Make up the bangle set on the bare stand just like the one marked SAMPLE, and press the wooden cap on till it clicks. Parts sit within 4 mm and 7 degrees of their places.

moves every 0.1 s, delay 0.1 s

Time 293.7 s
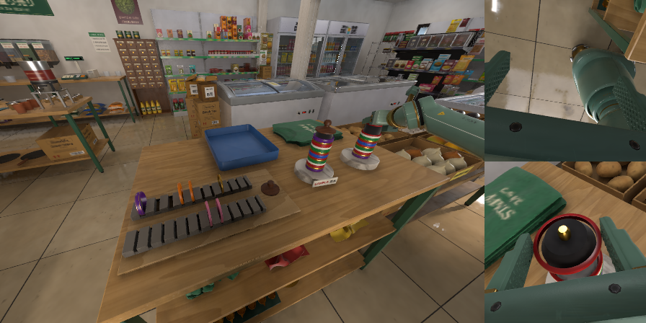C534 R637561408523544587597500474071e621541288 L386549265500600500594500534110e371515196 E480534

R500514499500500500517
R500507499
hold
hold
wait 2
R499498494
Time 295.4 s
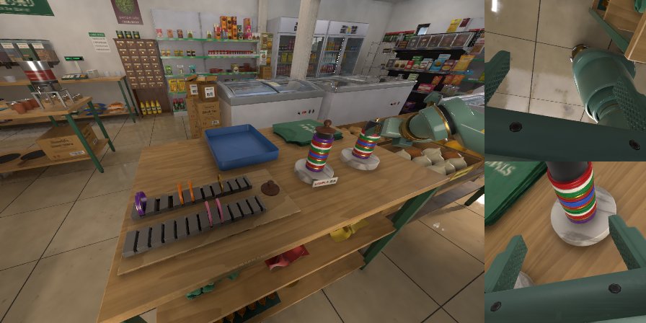C534 R618561373523559578593510465088e632543266 L386549265500600500594500534110e371515196 E480534

R454505470488506511500
R451505473488506512500
R450505476488507512500
R448505479487507512500
R447505482487506512500
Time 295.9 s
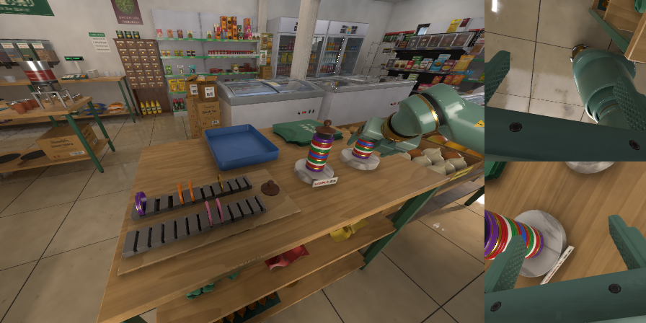C534 R593563359516577561585521451088e629541276 L386549265500600500594500534110e371515196 E480534

R446505485488506512500e483488531 Le500500499
R445505487488507512500
R445503489488507512500
R445505491488506512500
R444504493488506512500
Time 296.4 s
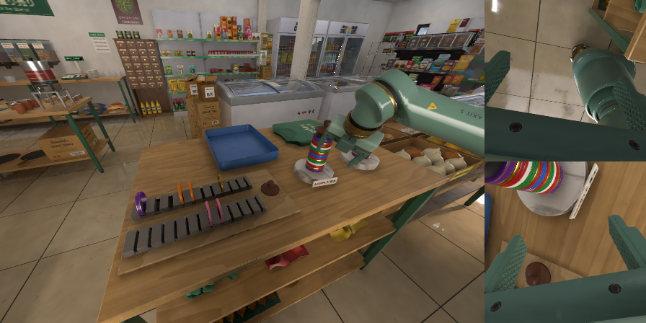C534 R564566352504591542573526436088e618536292 L386550265500600500594500534110e371515196 E480534

R444504495488506512500
R444503497489506511500
R444503499490506511500e467499527
R444503500490506512500e465500525
R444502501489506512500
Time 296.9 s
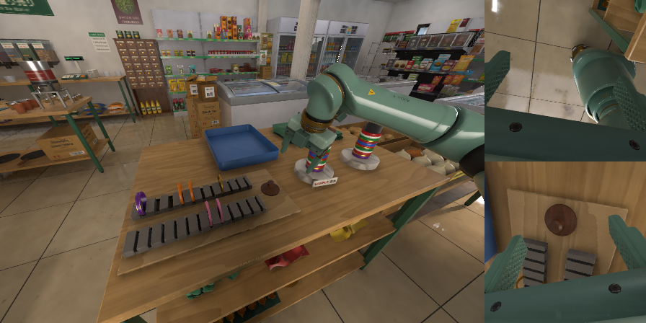C534 R535568351489597523559525423088e600534308 L386549265500600500594500534110e371515196 E480534

R444502501490506512500
R444502501490506512500
R444502501490506512500
R445502501490506511500
R446503501490506511500
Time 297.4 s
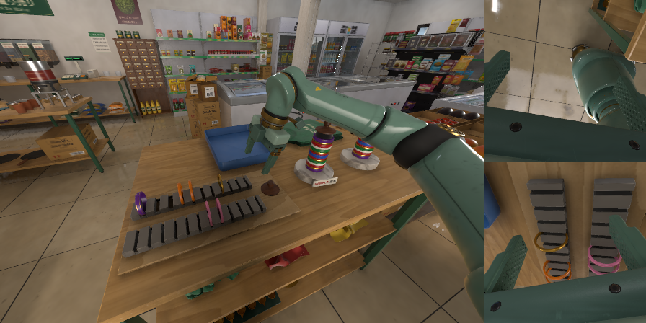C534 R505569352471595506545519413088e579539317 L386549265500600500594500534110e371515196 E480534

R448506502491506511500
R458515503493505509500
R472522503495503507500
R486521503
R495516503
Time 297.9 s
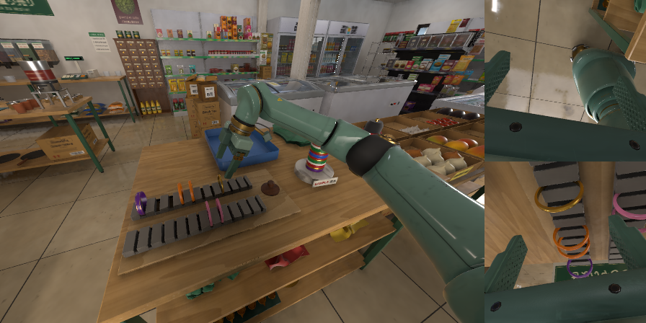C534 R483576353457590496535512407088e566547320 L386549265500600500594500534110e371515196 E480534

R499509501
hold
hold
hold
R500504500
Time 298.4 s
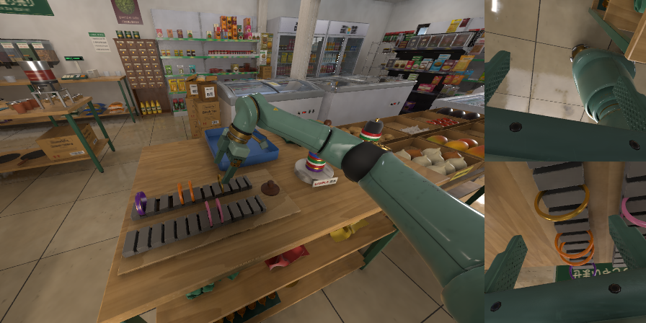C534 R482580354456590496535513407088e566549320 L386549265500600500594500534110e371515196 E480534

R500509501
R500517502
R500522502
R499525502
R499524502
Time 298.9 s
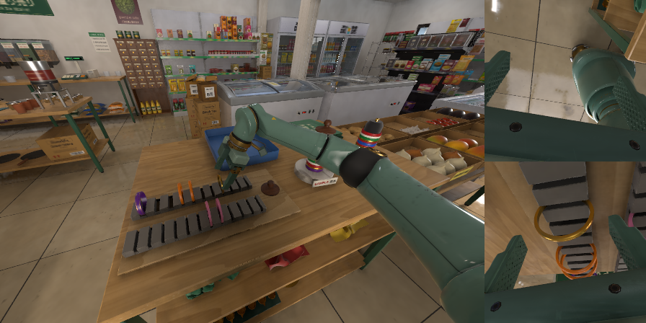C534 R482589355456590496535513407088e566554319 L386549265500600500594500534110e371515196 E480534

R500519502
R500512501
R500506500
hold
hold
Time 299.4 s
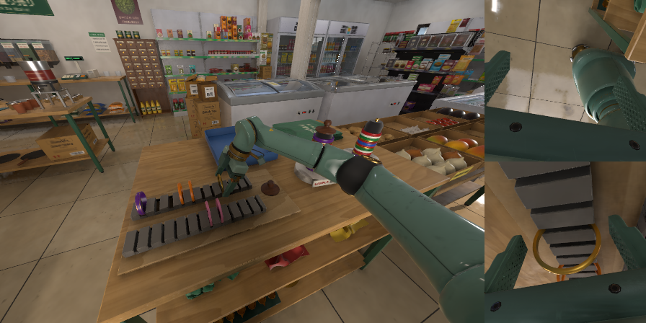C534 R482595355456590496535513407088e565557319 L386549265500600500594500534110e371515196 E480534

R501499500500500500476
hold
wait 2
R500498499
R500493500
R500486500500500500490
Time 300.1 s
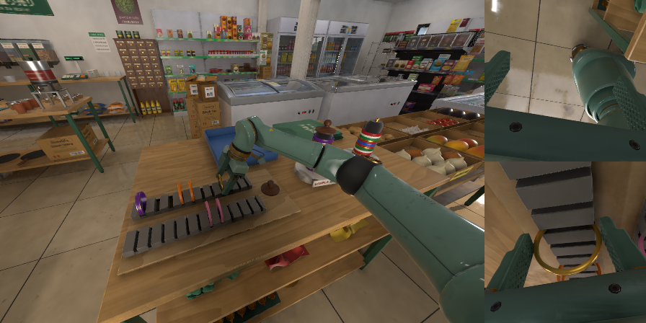C534 R482595355456590496535513407071e565556319 L386549265500600500594500534110e371515196 E480534

R501475498
R503466496
R508458494501500499500
R515454494503498497500
R528457496505497494500
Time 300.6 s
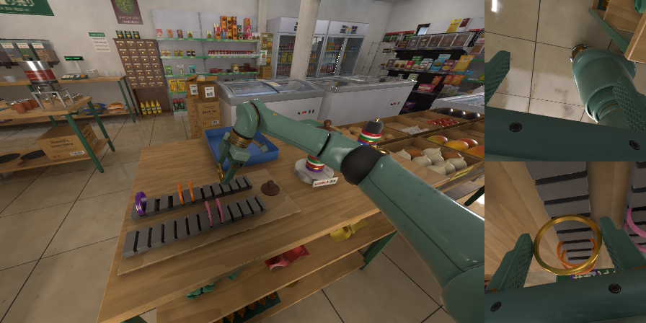C534 R484578354457590497535514407071e568546320 L386549265500600500594500534110e371515196 E480534

R539465499507496492500
R546470501508495491500
R549472502509494490500
R549472502509494490500
R548472502509494490500
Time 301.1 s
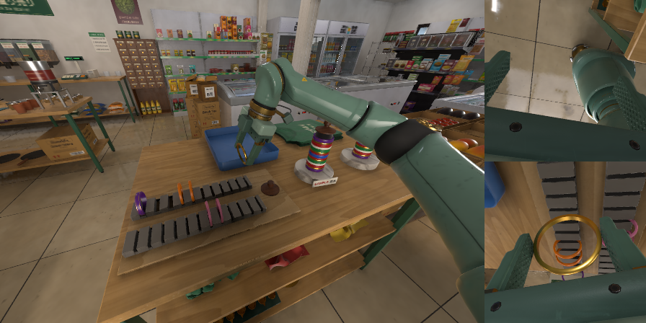C534 R506561354471595508546521414071e582532316 L386549265500600500594500534110e371515196 E480534

R549473503509495489500
R549474503510495489500
R550474504510494489500
R551475506510494489500
R552477509510494489500
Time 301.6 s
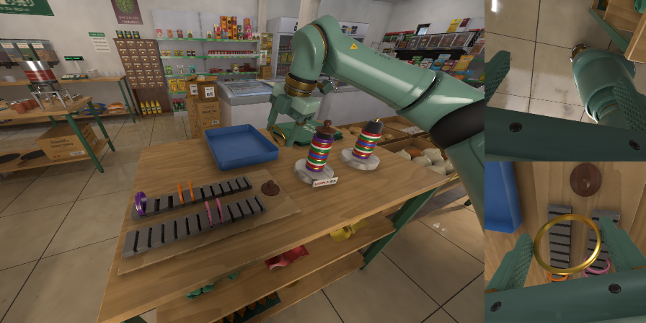C534 R532547356487596523558526423071e596522307 L386549265500600500594500534110e371515196 E480534

R552480510510495489500
R553482512510495488500
R553484514511494488500
R553487516511494488500
R553490518511494488500
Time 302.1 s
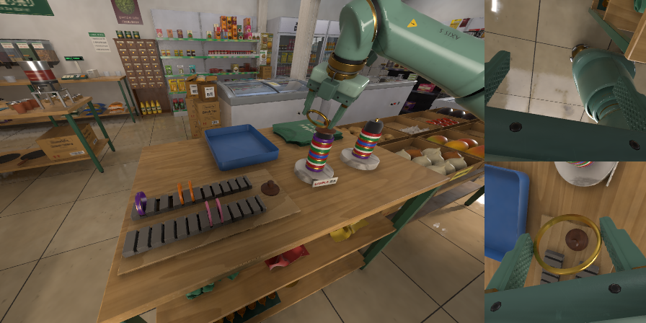C534 R562537363504591542573526437071e608519297 L386549265500600500594500534110e371515196 E480534

R553493520511494488500
R552495522512494488500
R551498525512494488500
R550501526511494489500
R549505527511494489500
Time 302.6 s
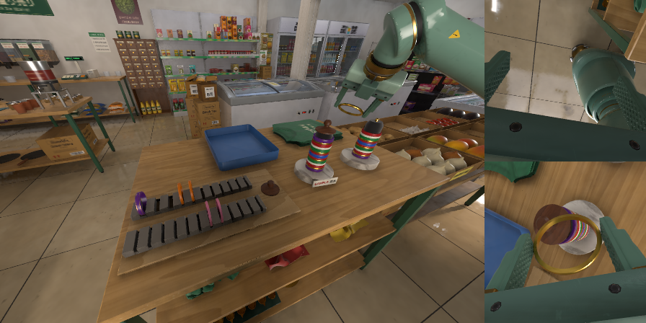C534 R586535373514580558583522449071e617526290 L386549265500600500594500534110e371515196 E480534

R548507528511494489500
R545509529511494489500
R544511530511494489500
R544513531511494490500
R543515531510495490500
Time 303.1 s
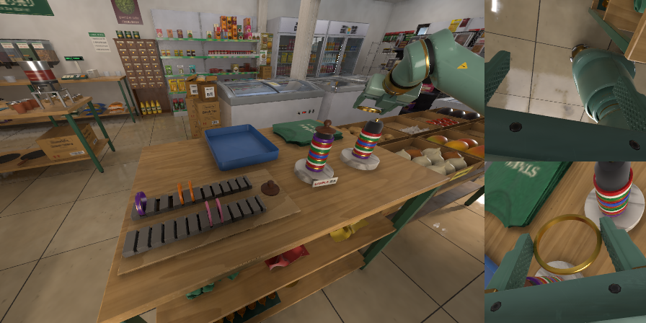C534 R611540389521564574591513462071e622534286 L386549265500600500594500534110e371515196 E480534

R542515530510495490500
R540514530510494490500e502506500
R537513527510495491500e499503502
R531510522509496492500
R522508516506497494500
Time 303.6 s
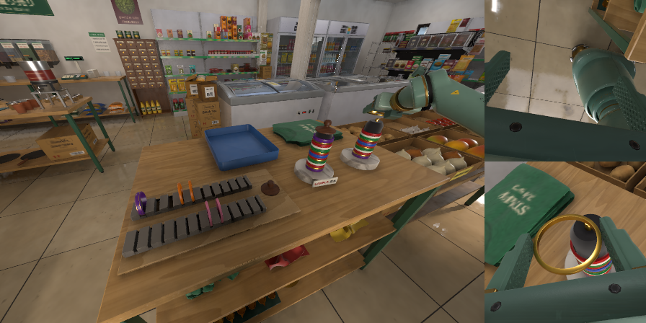C534 R631548404523547585596503472071e621537288 L386549265500600500594500534110e371515196 E480534

R514505510504498496500
R508502505
hold
hold
hold
